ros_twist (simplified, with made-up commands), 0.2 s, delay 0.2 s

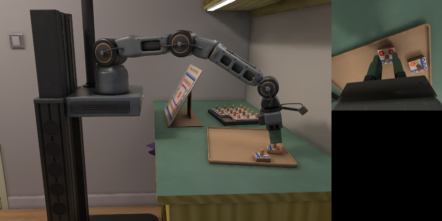R 668 -250 60, 20 -7 -98, -32 -95 0, 28. Base. Camera 238 -1207 406, 4 97 -24, 100 -4 0

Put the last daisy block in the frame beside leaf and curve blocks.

twist: {linear: {x: -0.003, y: 0.001, z: -0.021}, angular: {x: 0.00, y: 0.00, z: 0.00}}
gripper: {position: 0.028}
cmd_vel: {linear: {x: 0.000, y: 0.000}, angular: {z: 0.00}}
